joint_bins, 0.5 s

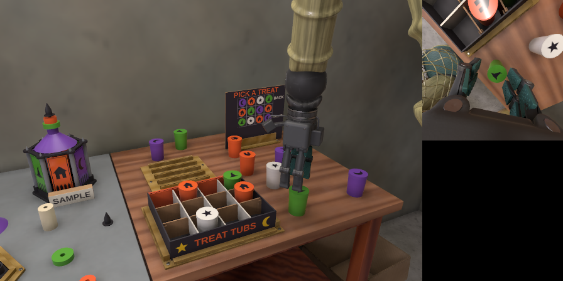R joints 160 10 -60 138 28 -27 -72, 297 -583 908, 0 1 -100, -22 -97 -1, 57. Torso joints 535. Base. Camera 288 124 1302, 27 -87 -40, -96 -29 -1

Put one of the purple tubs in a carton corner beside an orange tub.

136 152 79 112 122 121 54 130 128 128 128 128
